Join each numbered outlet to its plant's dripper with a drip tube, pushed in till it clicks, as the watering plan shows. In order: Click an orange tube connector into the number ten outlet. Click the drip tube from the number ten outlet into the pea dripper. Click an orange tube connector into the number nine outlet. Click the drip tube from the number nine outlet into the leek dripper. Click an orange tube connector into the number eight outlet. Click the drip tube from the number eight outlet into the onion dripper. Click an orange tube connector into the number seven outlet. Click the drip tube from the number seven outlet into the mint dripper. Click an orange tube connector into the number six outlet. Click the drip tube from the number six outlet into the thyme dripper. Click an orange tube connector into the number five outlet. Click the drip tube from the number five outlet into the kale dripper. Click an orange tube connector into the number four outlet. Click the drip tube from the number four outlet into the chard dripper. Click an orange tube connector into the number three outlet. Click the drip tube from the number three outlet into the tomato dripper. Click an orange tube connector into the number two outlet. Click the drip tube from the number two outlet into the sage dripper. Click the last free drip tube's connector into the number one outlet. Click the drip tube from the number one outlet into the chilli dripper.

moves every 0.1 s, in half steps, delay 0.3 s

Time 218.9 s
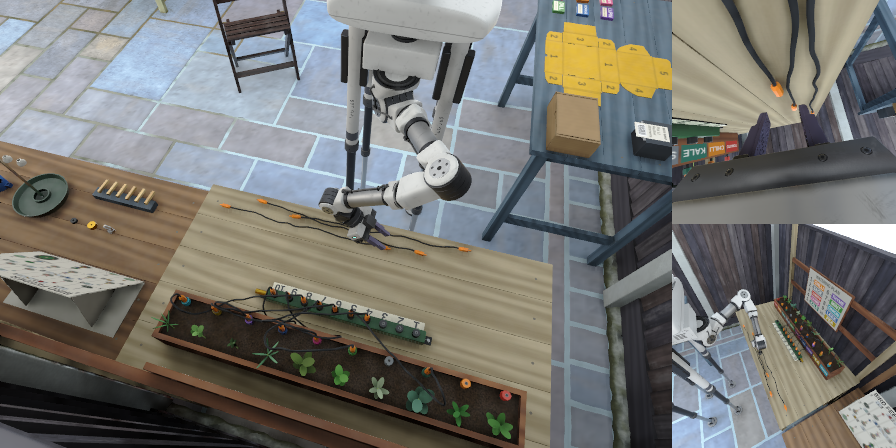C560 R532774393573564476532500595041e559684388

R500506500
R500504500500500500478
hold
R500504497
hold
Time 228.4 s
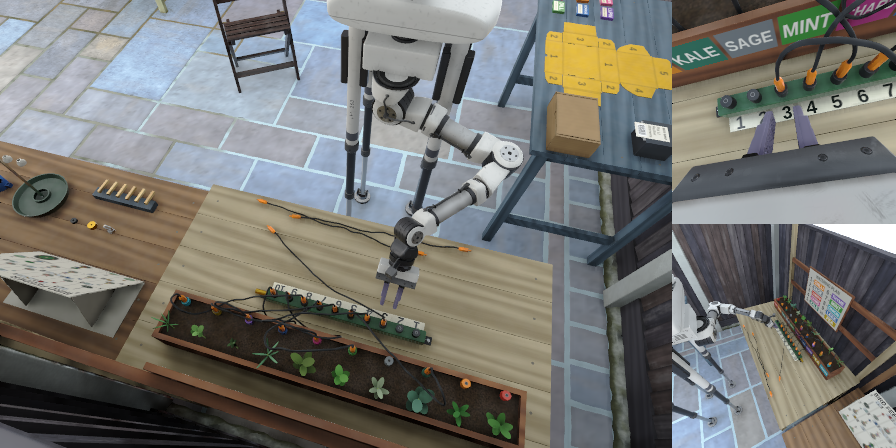C560 R531766340480579442404497529026e613717428

R432488552539504513506
R427490549538504514500
R427488549537504513503e467498452
R427488549537504513500e466500453
R427488549537502513500e460506452
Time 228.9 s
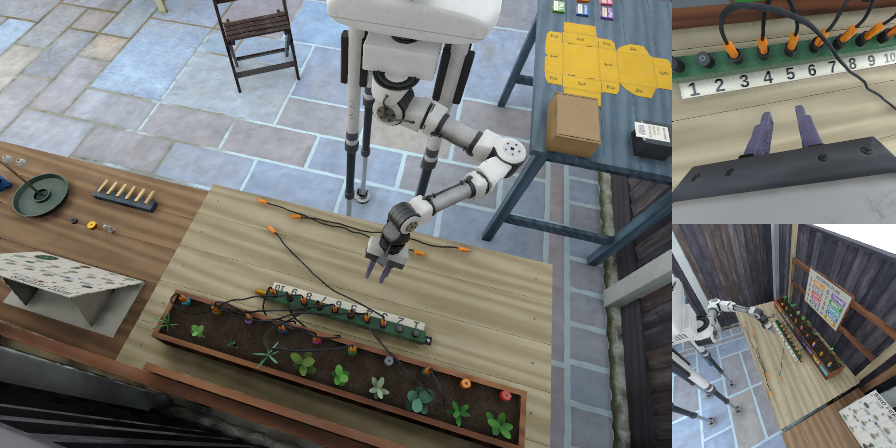C560 R518762358470590469406477525032e612712426

R423490551537500513500e458510454
R422492552537498510504
R420492554538494507500
R419494552536490506500
R419496552535488504500e446514457
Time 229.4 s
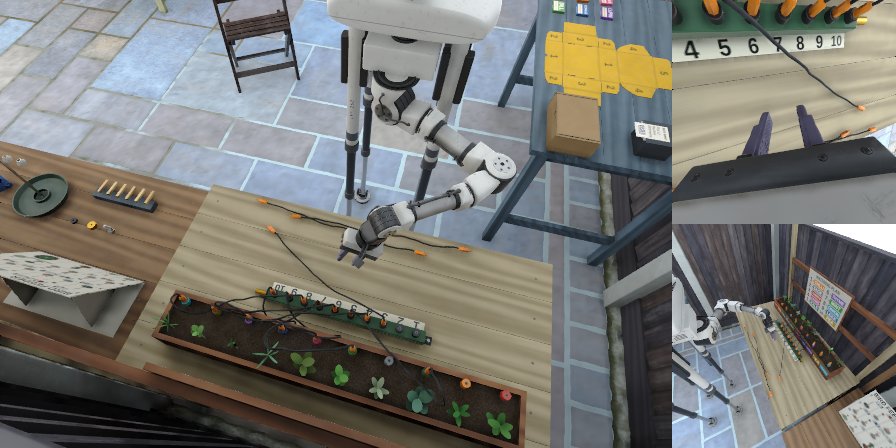C560 R497759372459591501410459515039e603713414

R419498552536486501500e445510459
R421502551535484497500e440510459
R424504548534480495503e441508464
R425506547530478493500
R429508545528478492500
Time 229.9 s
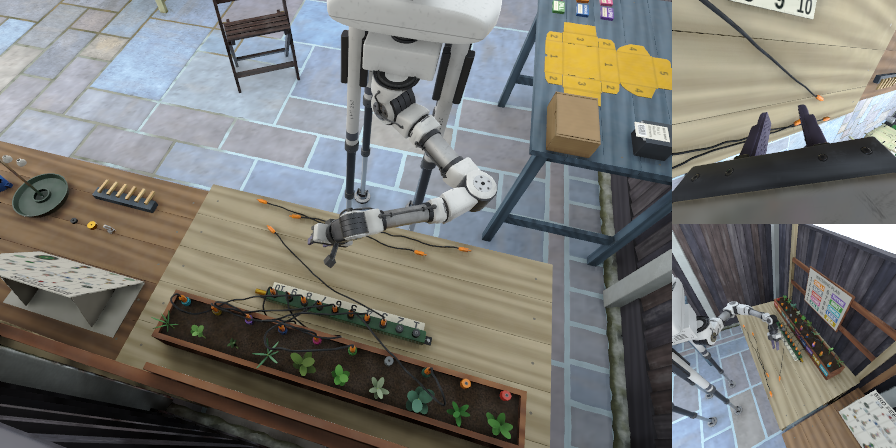C560 R475758386454585526411455490039e588717401

R430510546529478489500
R430510544529476489500
R429510542527476490500e442506478
R434510541527478490500e443510483
R437514539528478492500e449516488
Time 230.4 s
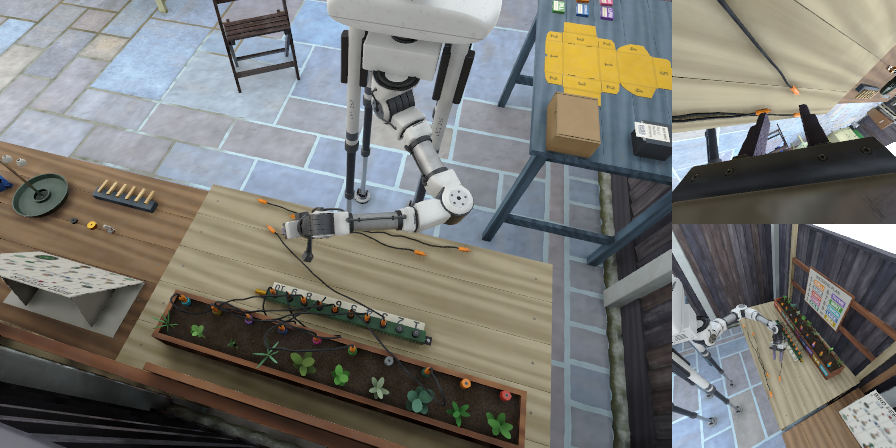C560 R455760398455579540413470461042e572719393

R445524533530478493500
R461538524529478496500
R476546515526482498500
R489542508517486500500
R495532504510490500500
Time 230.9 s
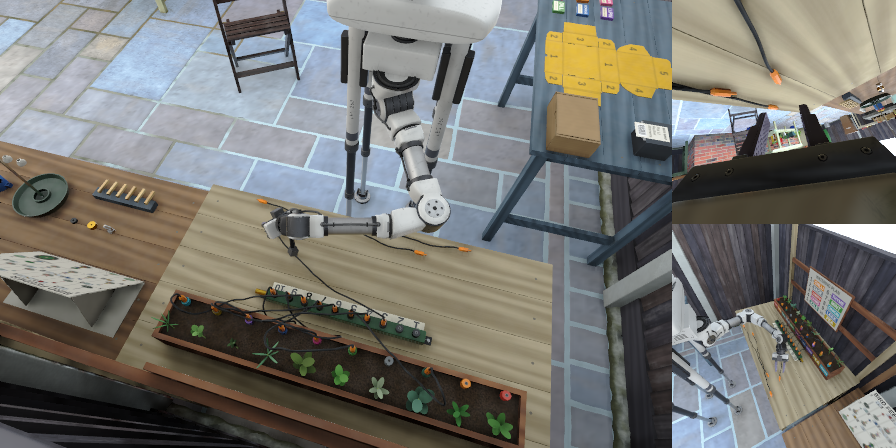C560 R438765408451571551422491438042e557723388

R500516500506496501500
hold
hold
R500520503500500500480
R502540506
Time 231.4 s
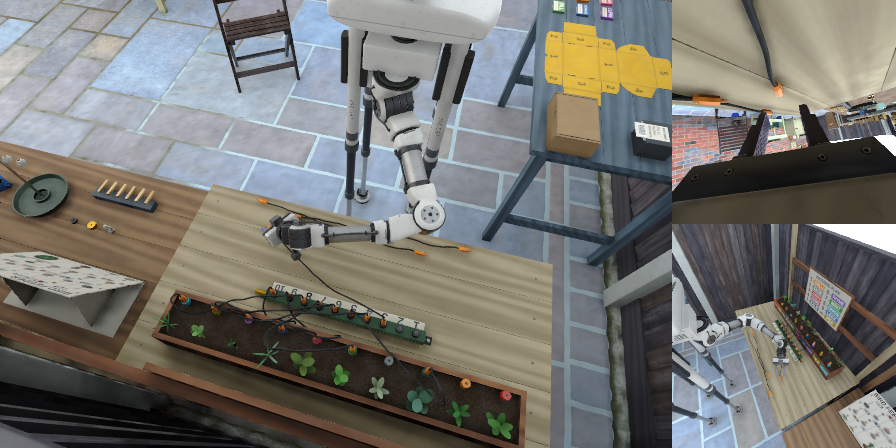C560 R436773410446564555428500430042e556733391

R501544504e499514506
R500534500
R500520500
hold
hold
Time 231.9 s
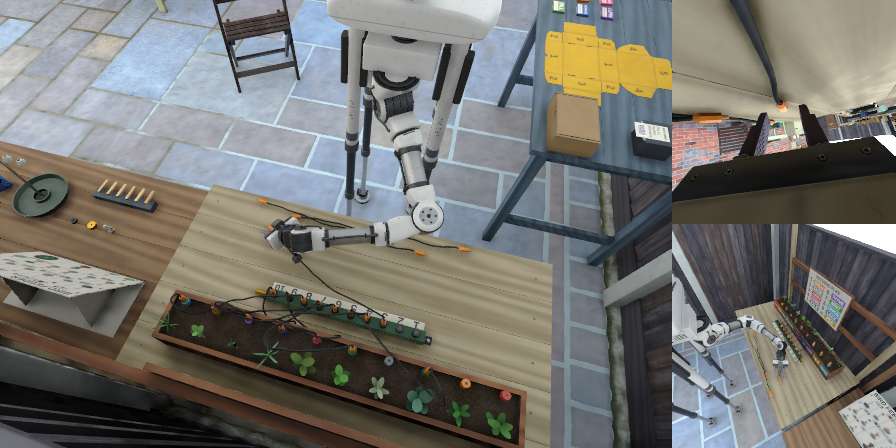C560 R436780410446564555428500430034e556736393

R500500500500500500478
hold
hold
hold
hold
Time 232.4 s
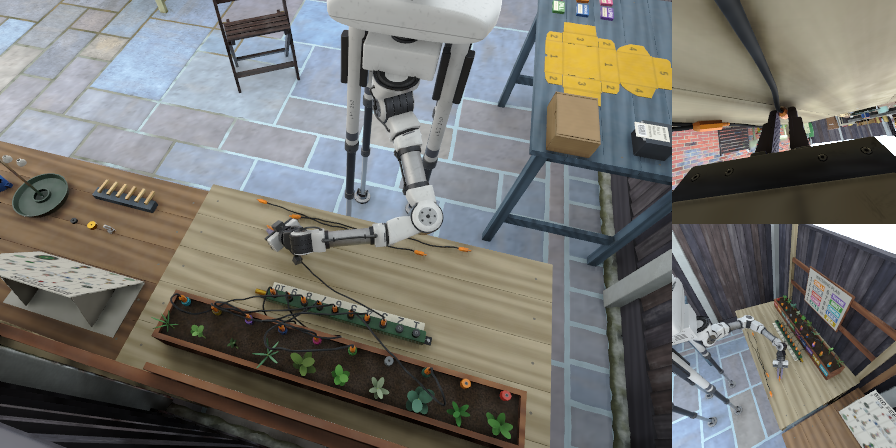C560 R436782411446564555428500430012e556737393

hold
R502476499496502498500
R505450496491504494500
R517430490485506493500
R535422480481508491500
R560432463478508491500e537424490
R580450454477508489500e554428500
R590464447477510489500e562444509
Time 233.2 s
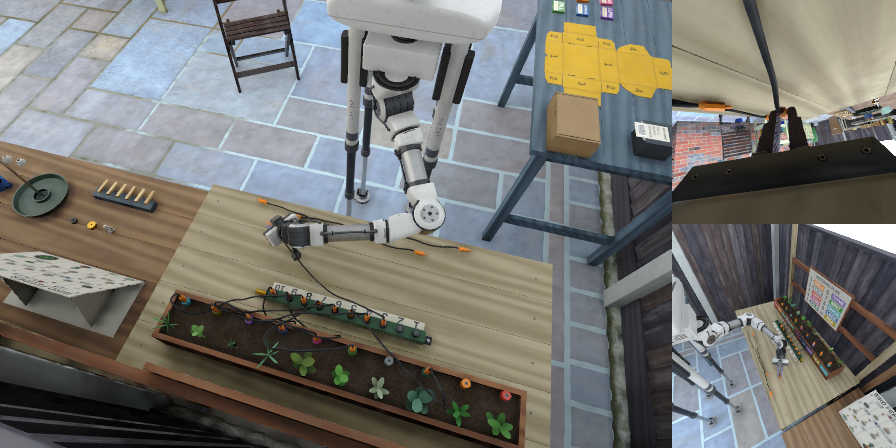C560 R438773410450569552426497432012e557730390

R593468444477510489500e561450515
R595470443477510489500e559450519
R595470443477508489500e559448523
R595470443477508489500e557454527
R595470443479510488500e556458529
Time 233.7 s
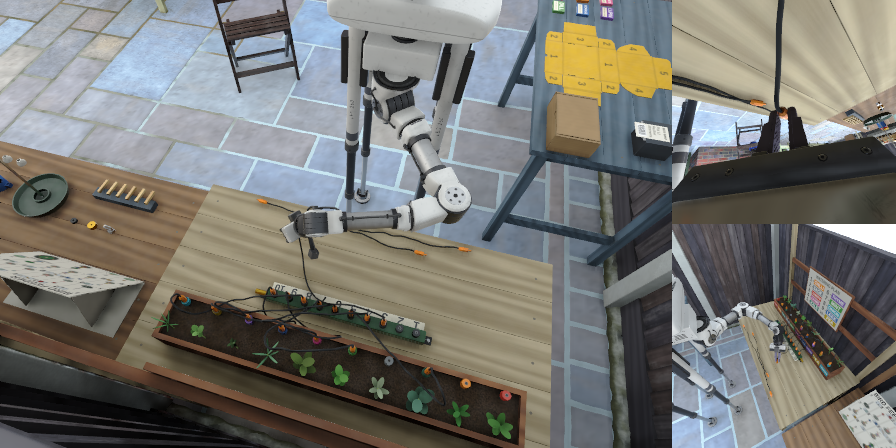C560 R459759397461583539421491440012e570712391

R595472443477510489500e551456532
R593474441477508489500e550462535
R595474440477508489500e546468536
R595476440477508489500e546470538
R595476440477508489500e545470541
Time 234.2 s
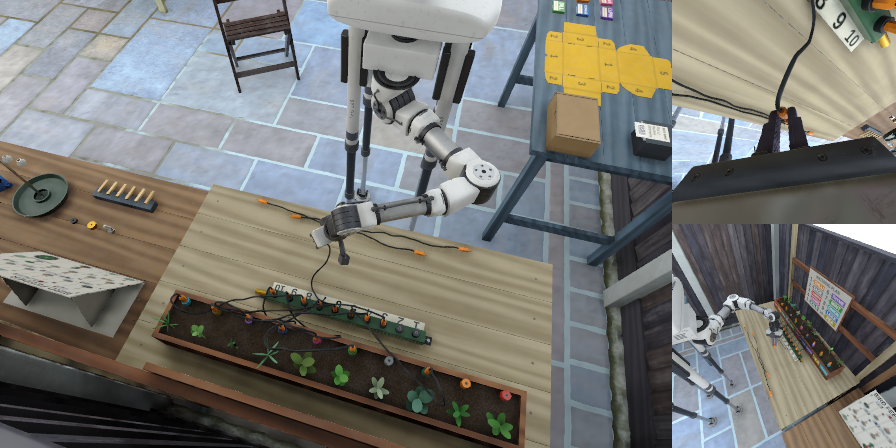C560 R485751382472593523415487449012e586700399

R596478442477508489500e540474540
R598480441477508489500e542482544
R597482439477508489500e539484543
R597484439477508489500e536486543
R597486439477510489500e532490541
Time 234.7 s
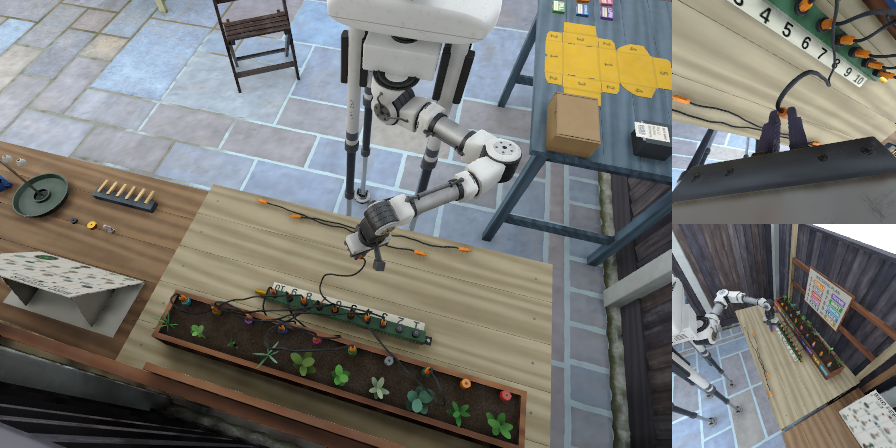C560 R511744366482598505410485459012e599692409

R597488439477508489500e528492539
R597488439476508491500e530500540
R597490439476508491500e524500537
R597492439477508489500
R598494441476508488500
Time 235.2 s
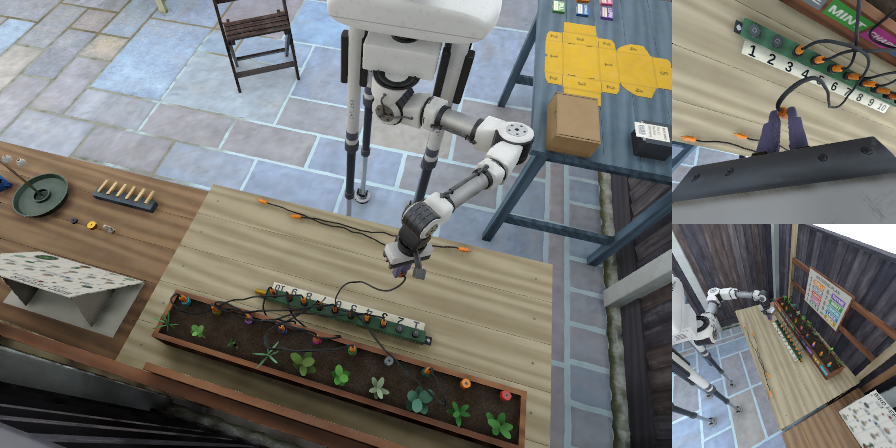C560 R538740350491598485406487470012e608689421

R598492441475508489500e520510530
R597492439476508491500e516510525
R597492439477508489500e514512522
R591496435477508489500e508518511
R582496430478508491500e502520499
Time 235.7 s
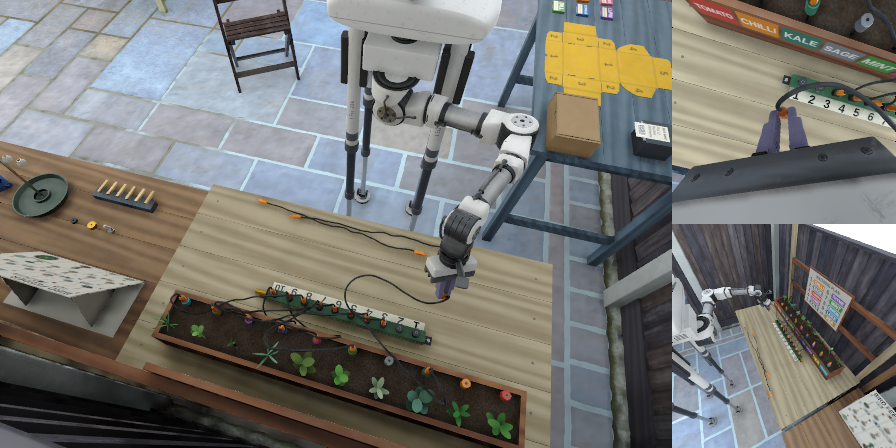C560 R564738333498593464402490480012e614691430

R566500422482506493500e491518482
R547504416485504493500e481518464
R528508413486504495500e473514453
R514510411489504495500
R507510411492502496500
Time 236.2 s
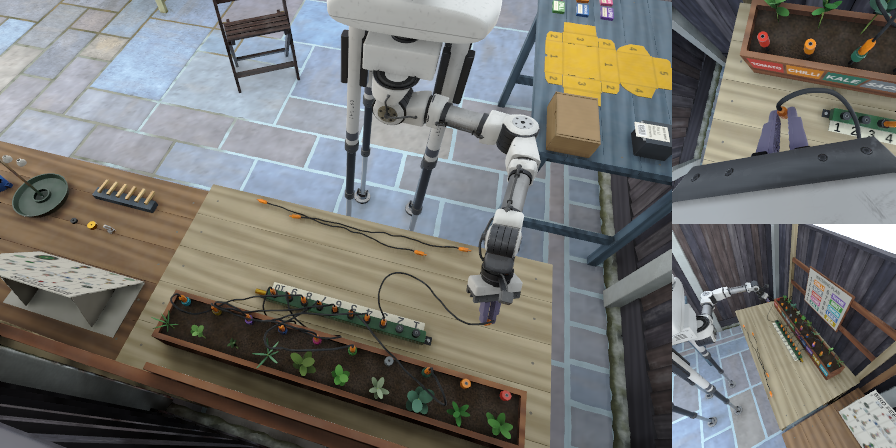C560 R588736315502585447401496489012e615695431

R502512412493502498500
R501512413493502498500
R500512416493502498500e437508435
R500510428493500498500
R498506447494500499500
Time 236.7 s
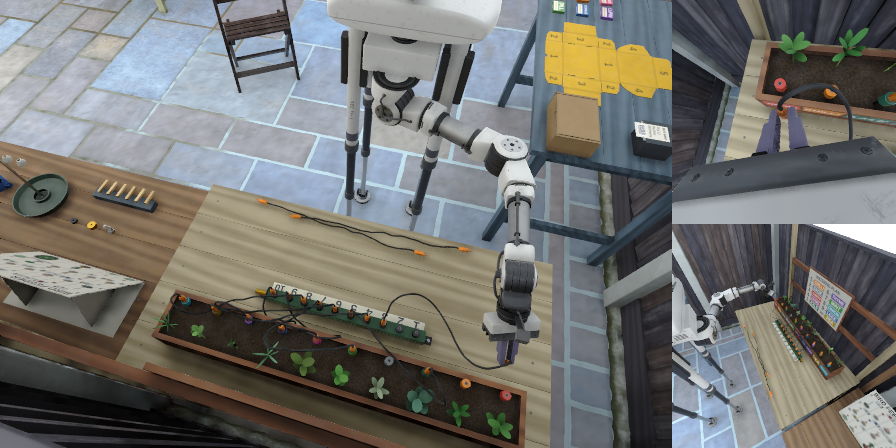C560 R594739291504580440400499492012e605700415

R496504471
hold
hold
hold
hold
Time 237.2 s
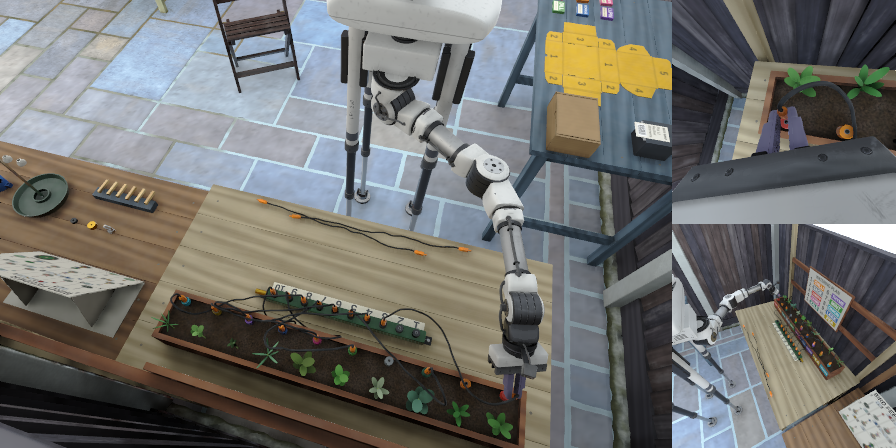C560 R594741275504577437400500493012e591702402

hold
R500502503
R502506506
R503508508
R503508508
R503508508497500500500
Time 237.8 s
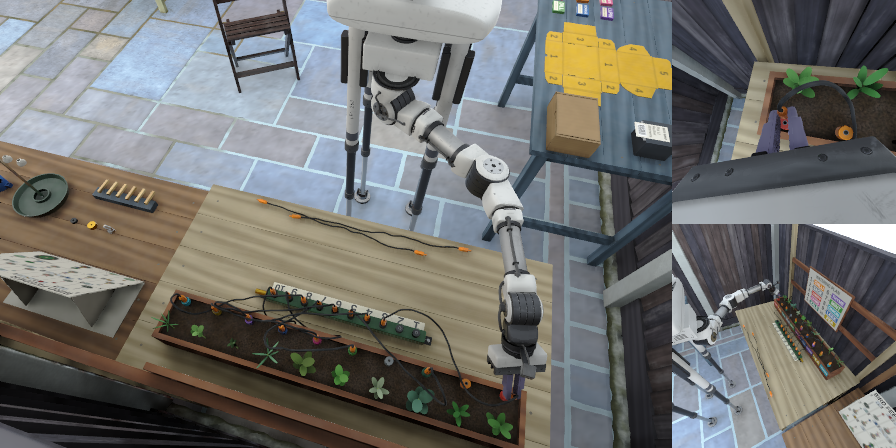C560 R594741275504577437400500493012e592702403

R502510506
R501510504
R500512503
R500512500
R500512500502500499500
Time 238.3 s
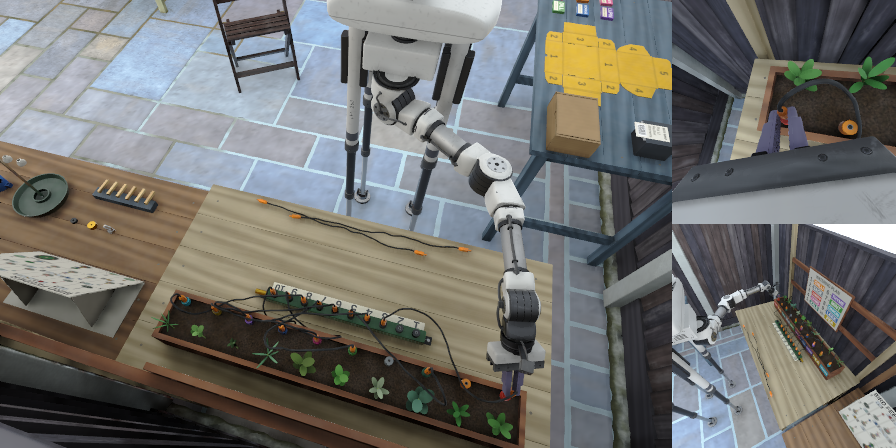C560 R595744277505576436400500493012e595704405

R500510500
R500514500503500500500
R500518500
R498522501
R498522501506500501500
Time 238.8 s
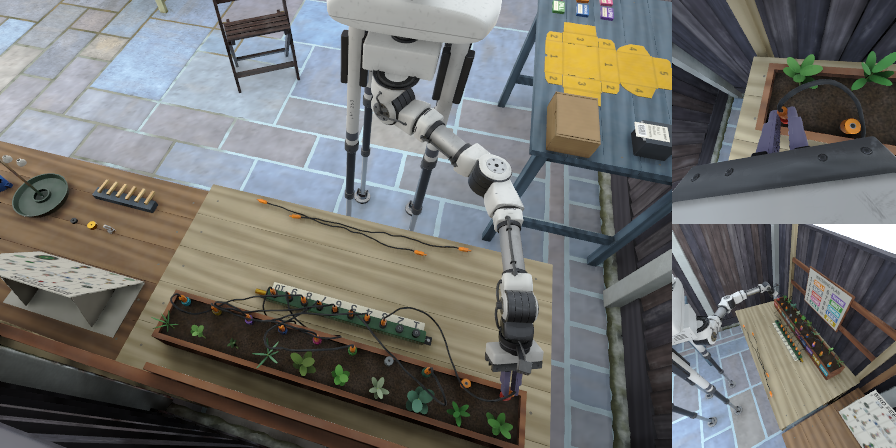C560 R595746278505576436400501493012e595705405

R498526501
R498532501
R498536501
R498538501508500501500
R498542501
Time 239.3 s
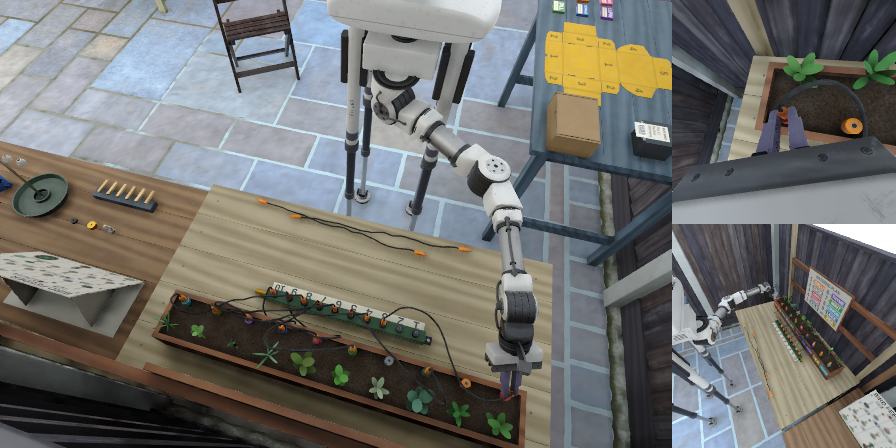C560 R595747277505576436400501493012e594706405

R497548502511500502500
R497546502
R497548502e488506487
R497554502513500501500
R501508494500500500500
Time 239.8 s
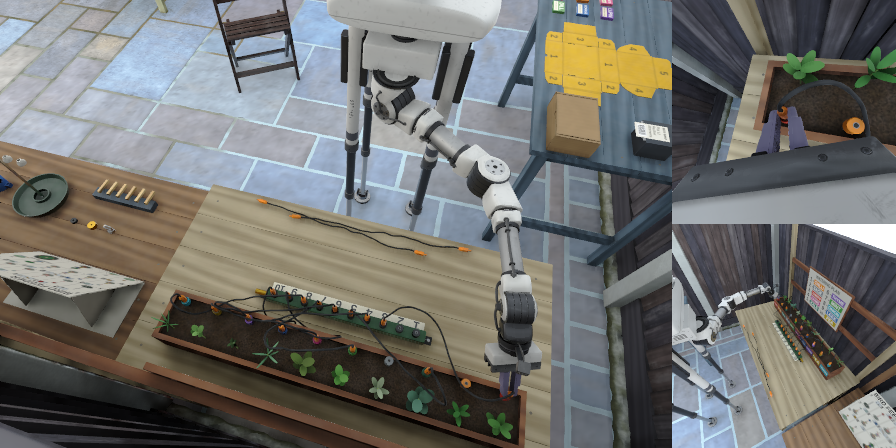C560 R595748277505576436400500493012e594707405

hold
hold
R499506496
hold
hold
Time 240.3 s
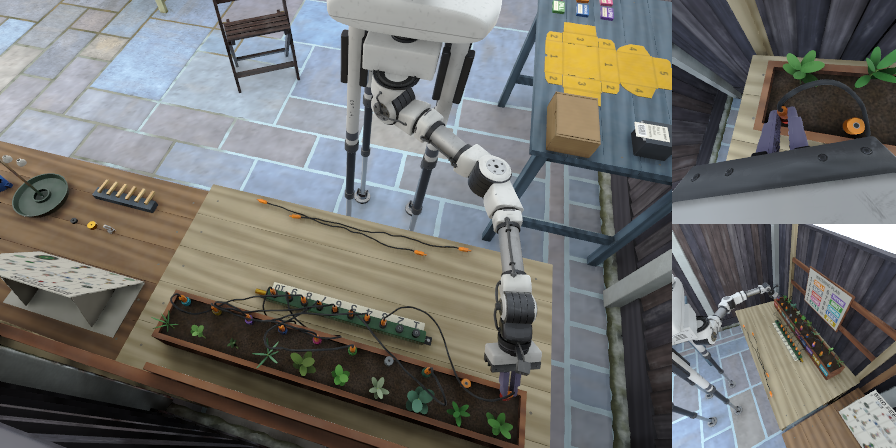C560 R595748277505576435400500493012e595706406

R499502496
R499500496
hold
R499498496500500500500
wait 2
R500500500500500500500
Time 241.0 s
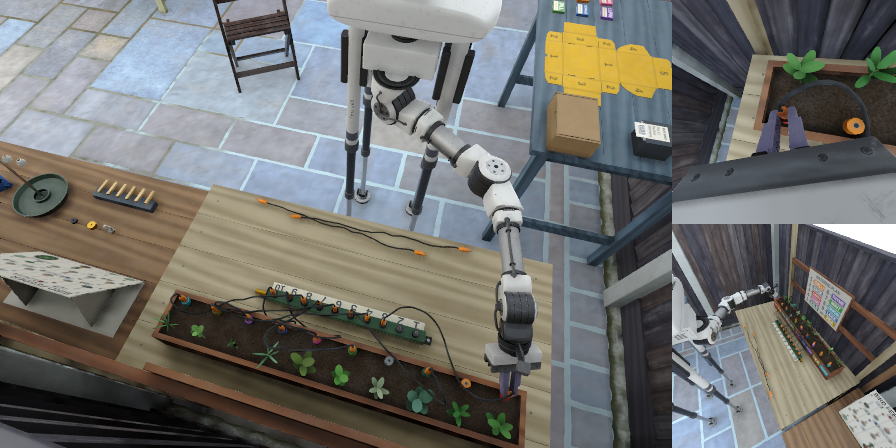C560 R595748277505577436400500493012e595706405

hold
hold
hold
R500500500500500500514
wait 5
R499500508
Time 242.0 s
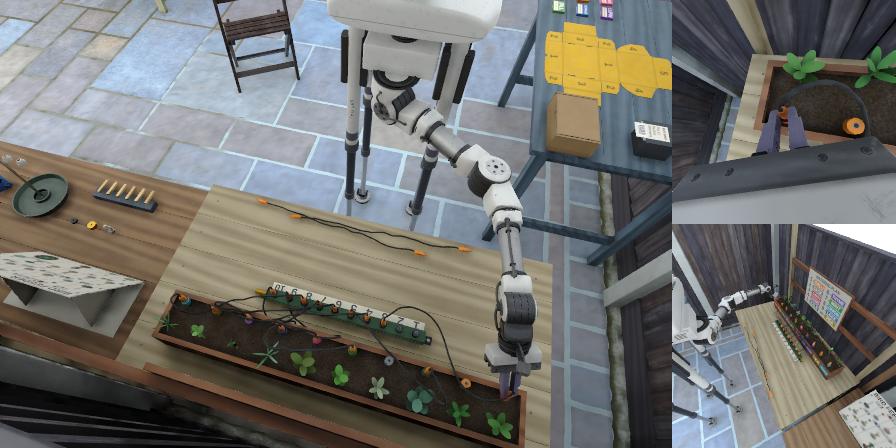C560 R595748277505577436400500493016e595706405

R498496528
R497492554500502497500
R496488582505508494500
R493486599509512488500e563478573
R495486608514516485500e559468573
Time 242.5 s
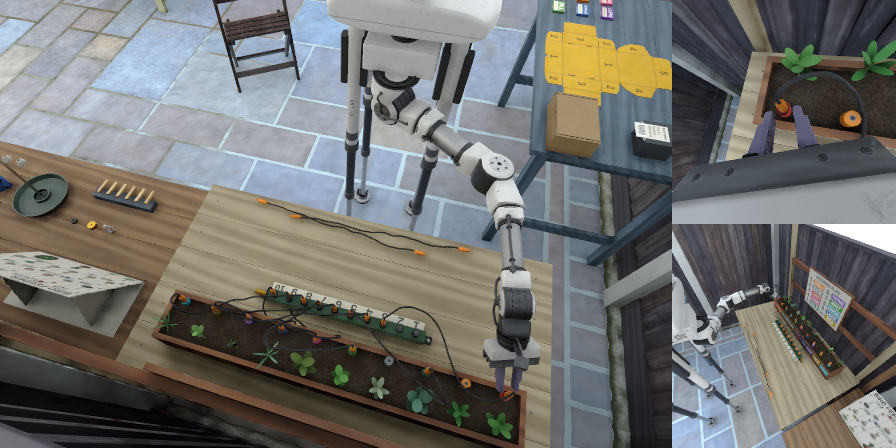C560 R595747282505577436400501493026e597706408

R493490612517522483500e549466573
R494492611519524479500e540462568
R495498605521524477503e530464558
R497504594521524477500e522470546
R499508580521526477506e514470537
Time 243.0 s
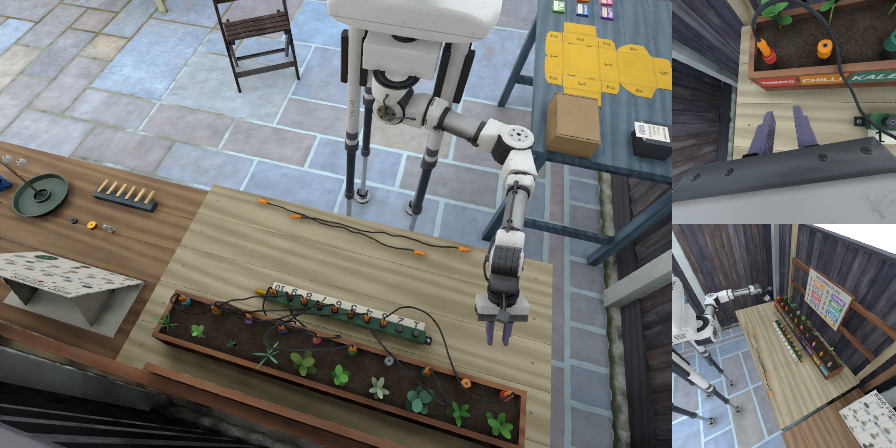C560 R593744309507582443401514508026e613700427

R501514566521526477500
R501516559522526476500
R501518556522524476500
R501518556519524476505
R503518555519524476500e501470514
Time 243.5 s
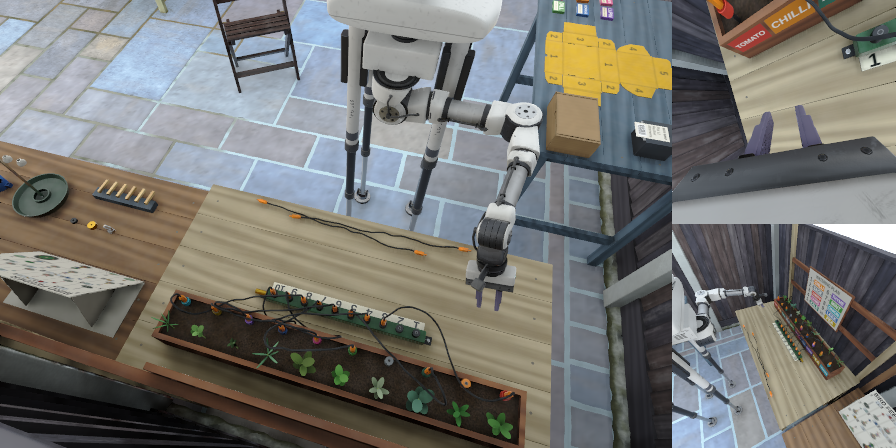C560 R593746332514589457411531534032e619692439

R505516554521524477500e499468513
R503516555521524477500e498472511
R502516553519524479503e498474511
R505516554519524476500
R505516554519524476500
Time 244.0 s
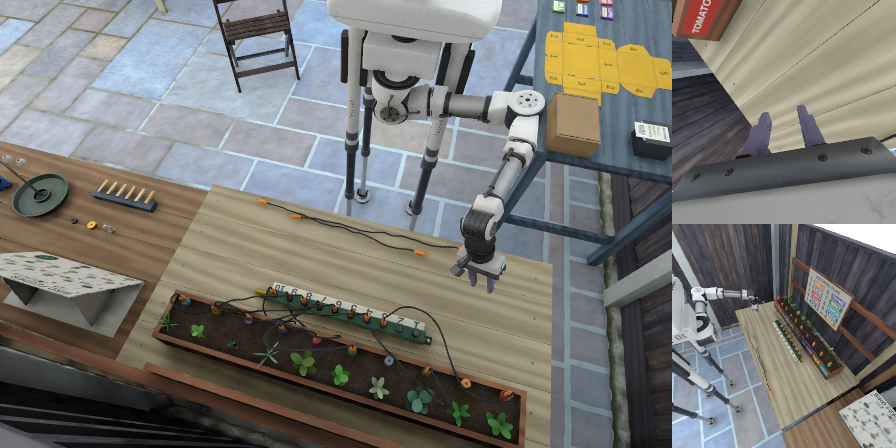C560 R593751347526592469430540559037e619685443

R503516555521524477500
R502514553521524477500
R502514553519524476500
R503516552518524477503
R503516552519524479500e503504508
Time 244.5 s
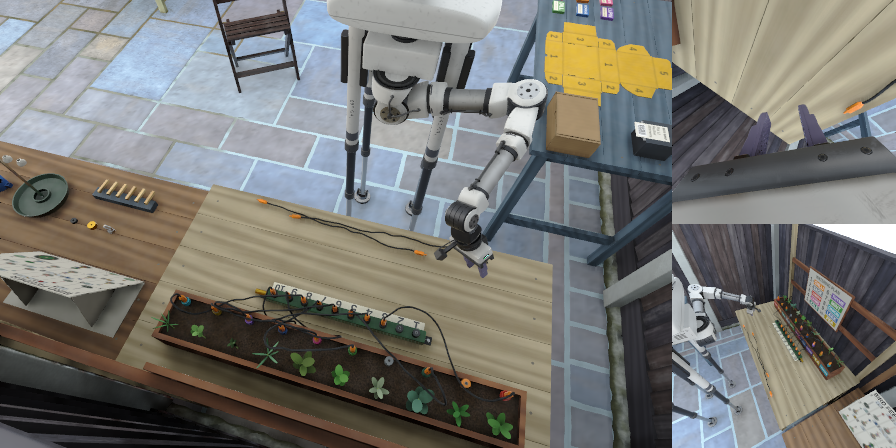C560 R594755361540589478455540580040e619678446

R503514552521524477500e505506506
R503514552519524476500
R503514552519524476500e498494497
R503516548519524479500e506516501
R504520542519524479500e502518493
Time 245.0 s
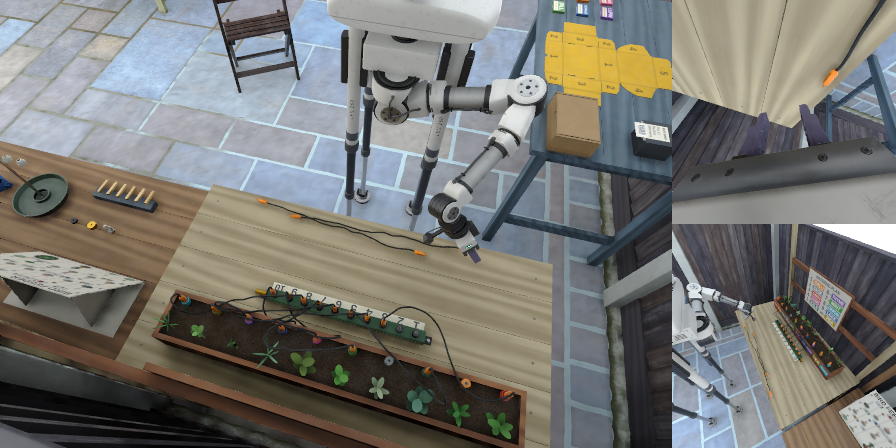C560 R595759376555582483483531594043e618676447

R504526532518522477500e496510478
R501532519518522477500e490508463
R502538509517522480500e484512455
R501540502516520481500
R502530499512514486500
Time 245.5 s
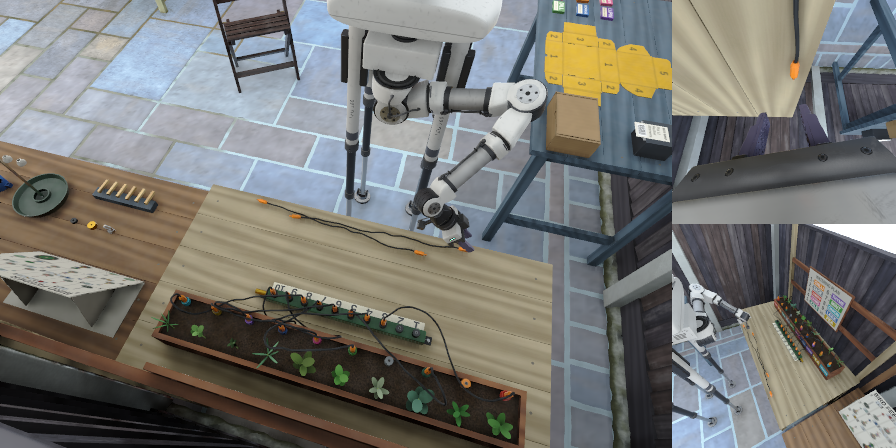C560 R596765387568572483510514598043e618677445

R500520500508510491500
hold
hold
hold
R503512508500498500484
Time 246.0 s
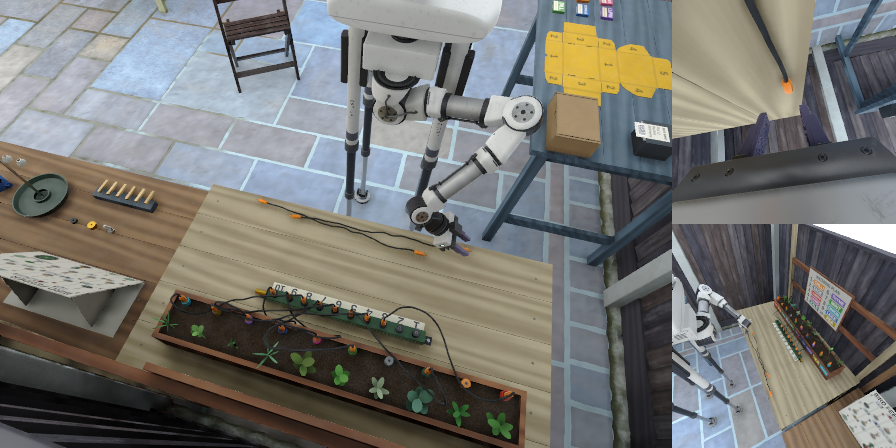C560 R596773387574564480525500597043e615681435

R505526516500496500479
R503532515
R503530510
R501528504
R501522502
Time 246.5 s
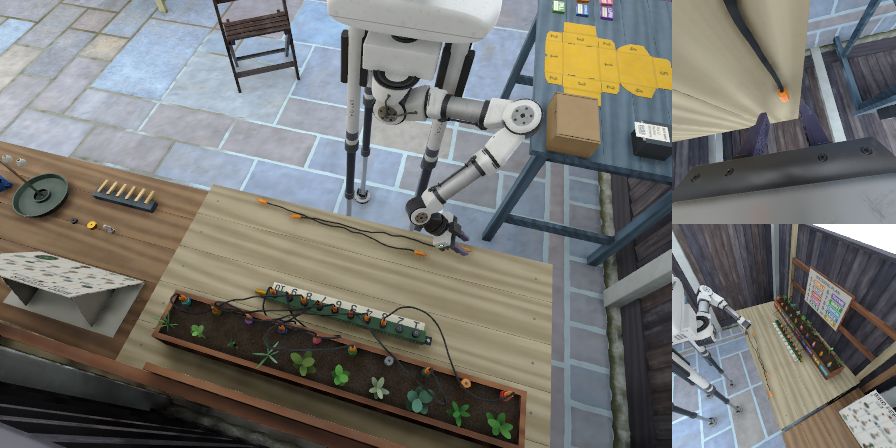C560 R597776389574564482524500597040e615683435

R500512500
hold
hold
R500500500500498500478
hold
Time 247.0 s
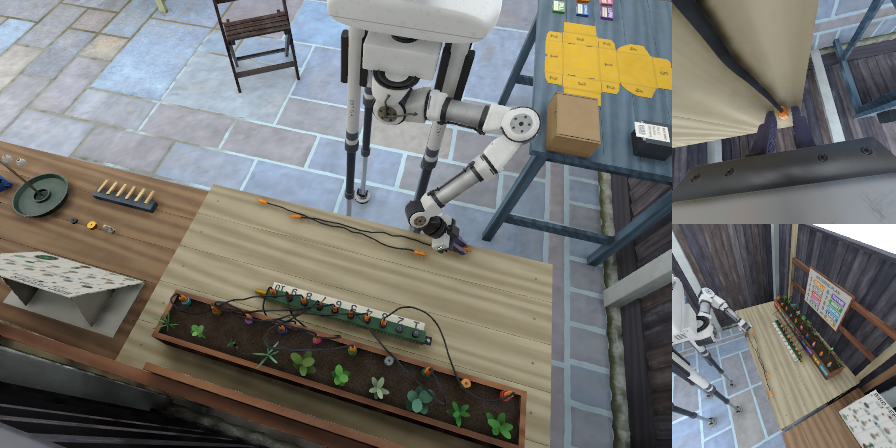C560 R597782390574564482524500597022e616688434

hold
hold
hold
hold
hold
hold
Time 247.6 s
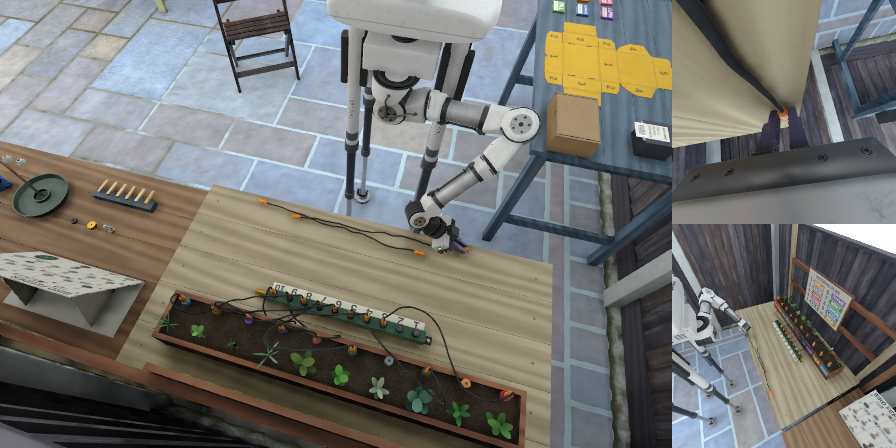C560 R597782390575564482523500597012e616688433

R500484500496496505500
R498468501494490512500
R496452501490486520500
R493446498487484522500
R490448493486480525500
R482456486486480525500
R472470476485480526500
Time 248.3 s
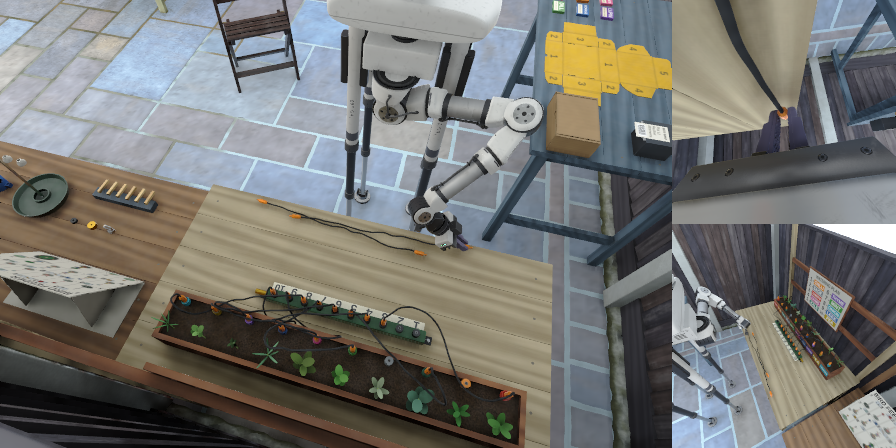C560 R597776390570570484516507598012e618684440

R464482467485478526500
R458488464486478528500e502516496
R456490460486480528500e501520492
R456488460485480526500
R456490460485478526500
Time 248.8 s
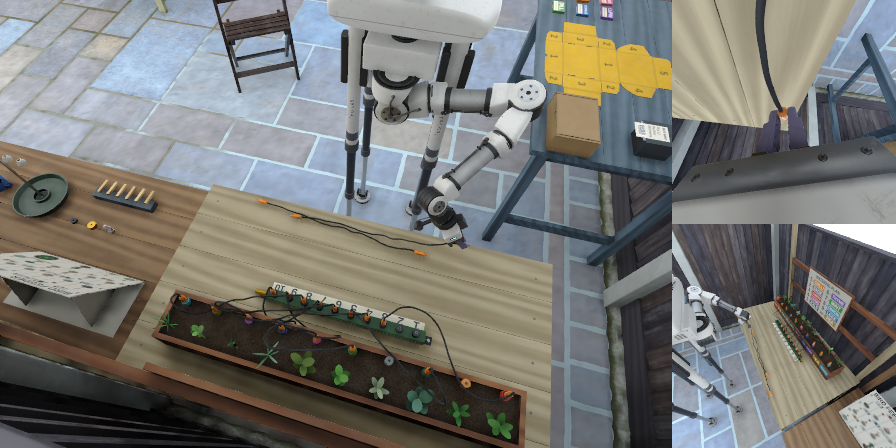C560 R590765385555582485494522597012e621682449

R456490460484478529500
R455490459484480529500
R455490459486480528500
R455490459485480526500
R456490458485478526500e497526485
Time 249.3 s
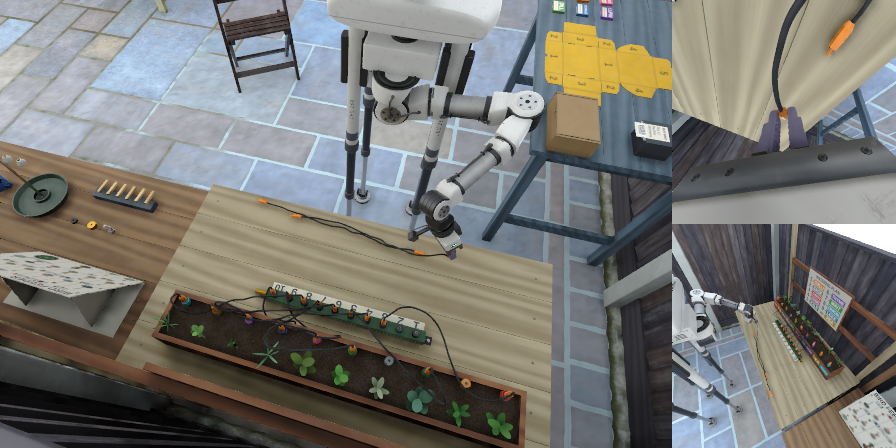C560 R578762374535592482468530590012e621689446

R456492458483478527500
R456492458484480529500
R454490457484480529500
R454492457485478526500
R456492458485478526500
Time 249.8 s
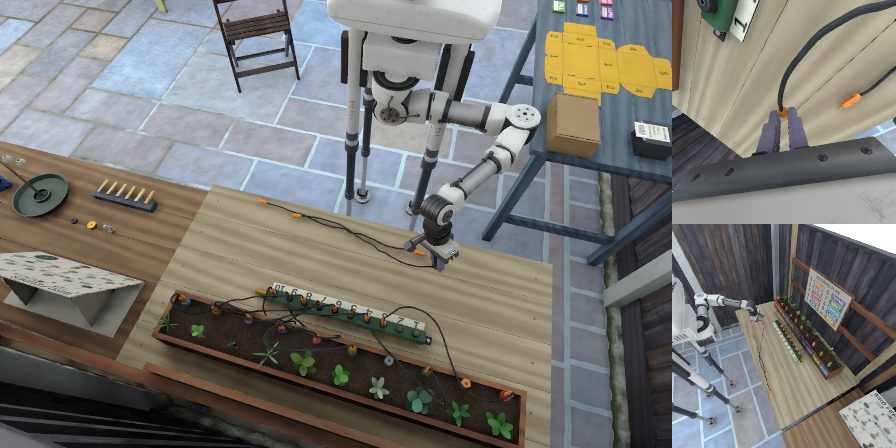C560 R566760363516595473443531576012e621698443

R456492458486480528500e493534488
R456492458484480529500
R457494455483478527500
R456496453485480526500
R457502448485480526500
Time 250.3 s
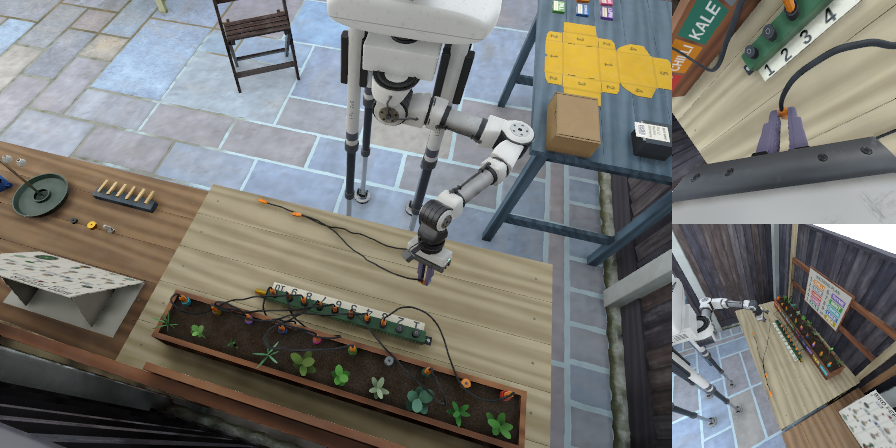C560 R554757351498592461422523559012e619708438

R461510440486480525500e478544474
R465520432487482522500e472544468
R471528430487486519500e469548471
R477528442491490514500e472540476
R485522459494492509500e480528483
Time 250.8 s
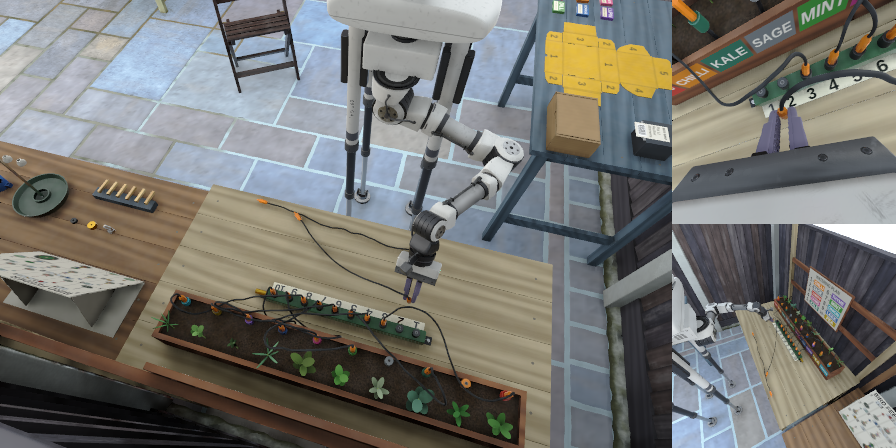C560 R543758337485583446409509540012e614720432

R492512479496496505500e490512490
Re499502498
hold
hold
R500500500
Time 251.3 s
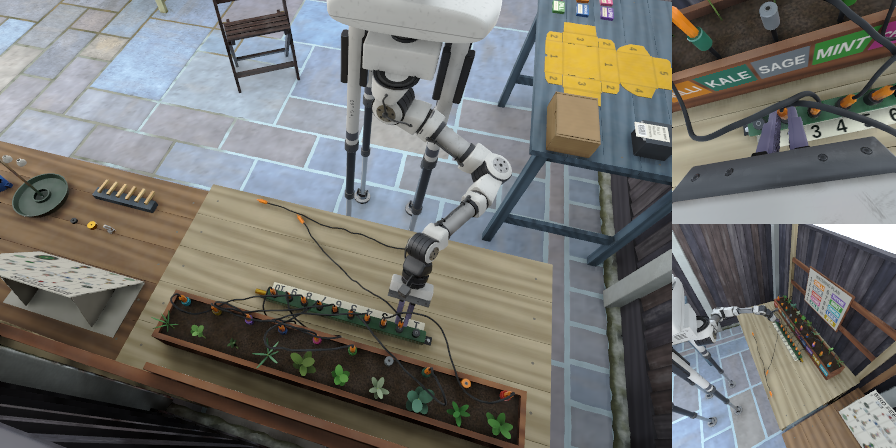C560 R537764324481577439405500530012e608729427

hold
hold
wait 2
R502504499
R502506499498500501500
R501508502
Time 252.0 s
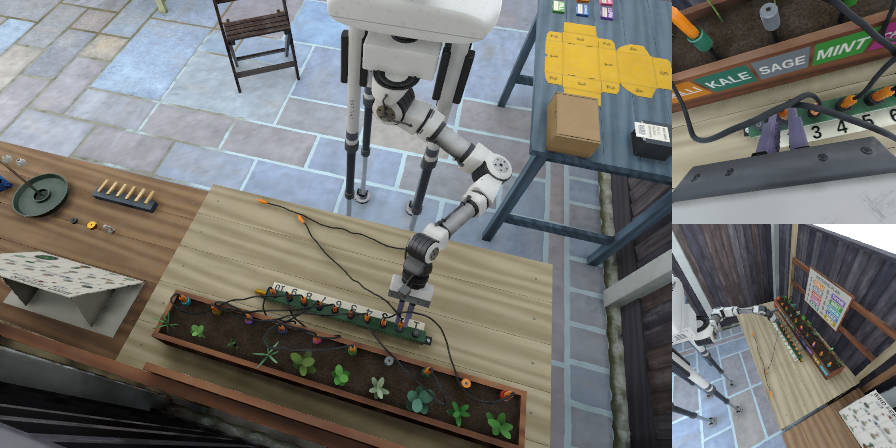C560 R537764324481577439405500531012e608729427

R501508502498500501500
R500510500
R502512499
R502512499
R500510500
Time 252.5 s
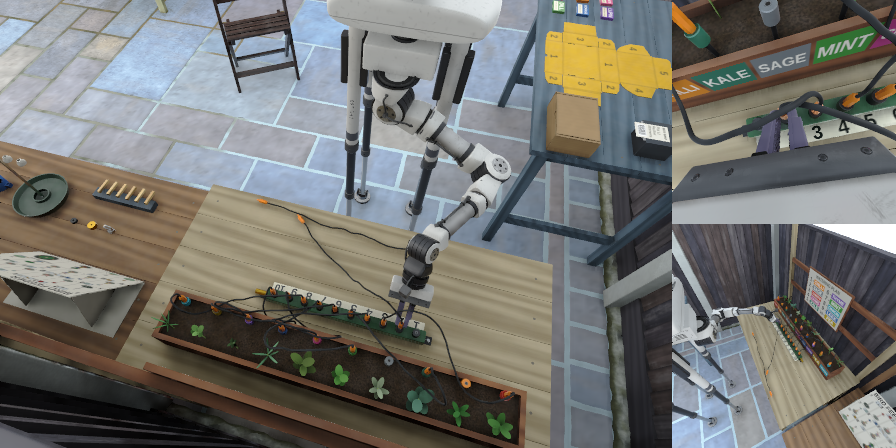C560 R538765324480576438405500531012e608730428

R500510500502500499500
R500514500
R501518502504498499500
R501522502
R500526500
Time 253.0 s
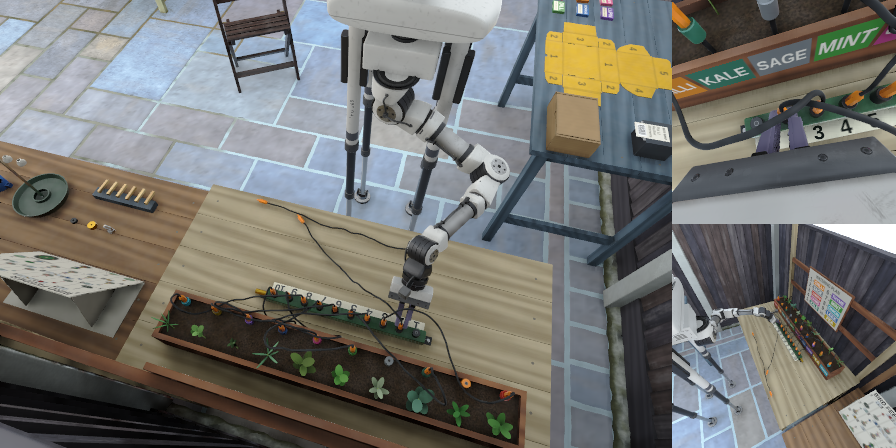C560 R538767324480576438405500531012e608732428

R500528500506500498500
R500532500
R500536500
R501540502510500497500
R501544502
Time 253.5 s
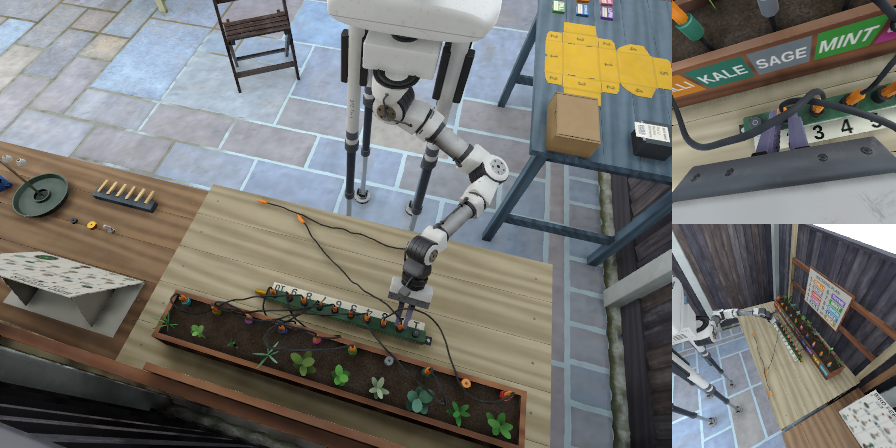C560 R538768324480575437405500530012e608733428

R501548502
R500502497500500500500
hold
hold
hold
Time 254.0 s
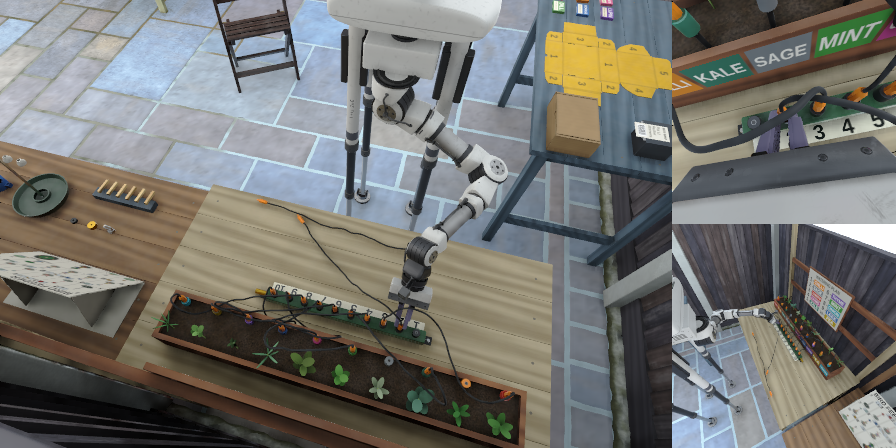C560 R538770324480575437405500531012e607734429

hold
hold
R500492497
R500490497
R500488497
hold
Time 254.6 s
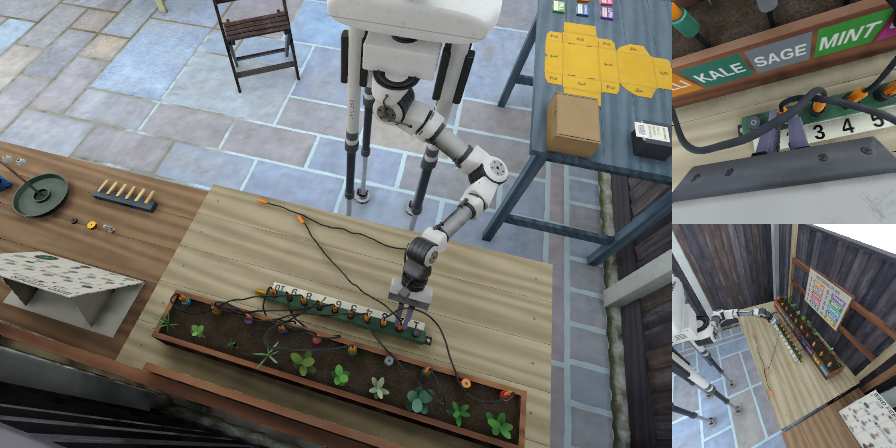C560 R538770324480576438405500531012e607734429

hold
R500498500500500500500
hold
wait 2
R500500500
hold
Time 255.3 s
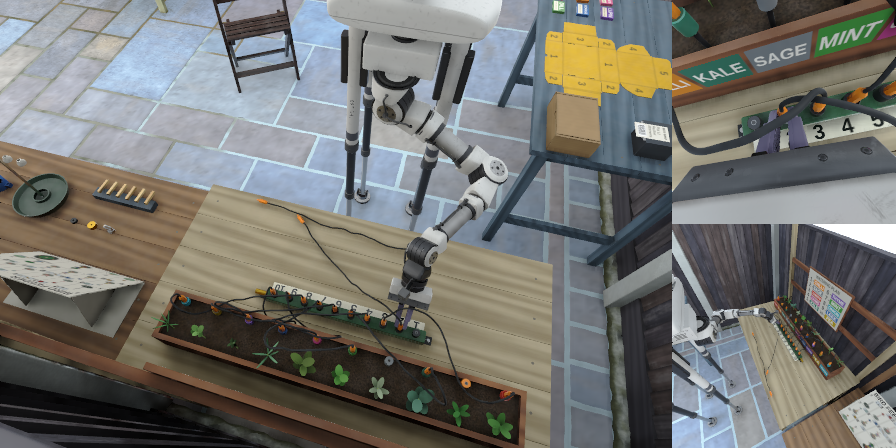C560 R538770324480576438405500531012e607733428

hold
hold
R500500500500500500514
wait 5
R501500504
R508496524498500501500
R517490547
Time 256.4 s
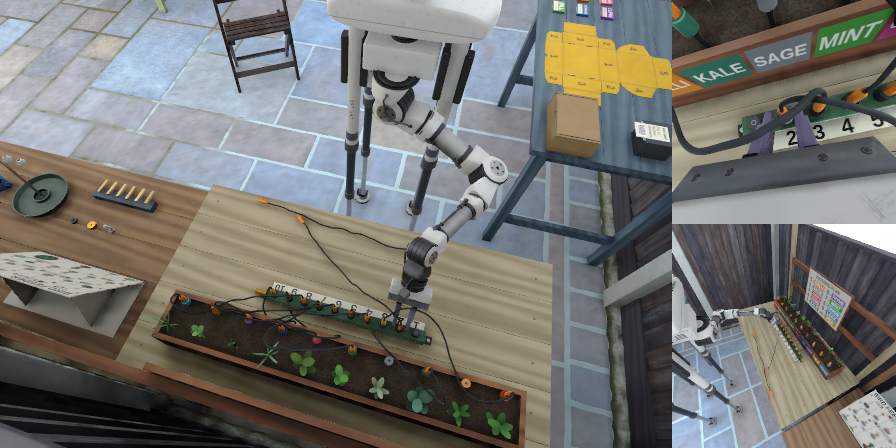C560 R538770324480576438405500531026e607733428

R523482572507498502500
R521478589518500504500e535476551
R499478590526506505500
R475480581534510505504
R455486570536516506500
